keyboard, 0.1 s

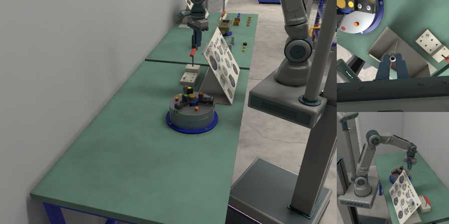R 119 535 1409, 0 100 1, -48 -1 88, 12. Base. Camera 1679, -2 55 84, 100 4 0

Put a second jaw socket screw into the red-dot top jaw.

> d3 r8 s20 e4 x12
